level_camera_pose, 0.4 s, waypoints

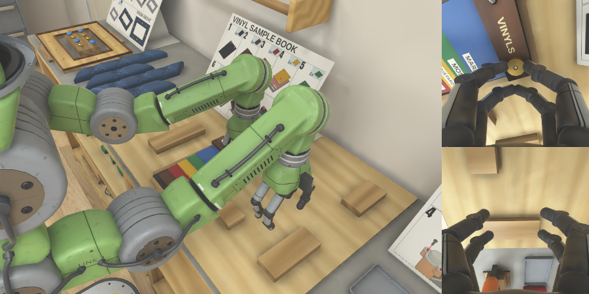R 137 563 444, 0 100 0, 80 0 60, 71, tips 18 -43 147, 18 43 147, -18 43 146, -18 -43 146. L 71 610 645, 0 100 0, 96 0 28, 18, tips 20 17 146, 18 -17 146, -18 -5 142, -18 5 142. Base. Camera 1447, 1 66 75, 100 -2 0
R534641361500600500580500560071t500500500i500500500m500500500r500500500 L518652411500600500596500528018t500500500i500500500m500500500r500500500 B500500500

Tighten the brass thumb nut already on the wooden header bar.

Ri500501500 L517652411500600500600500503003t499474487i501537479m500524486r500476486
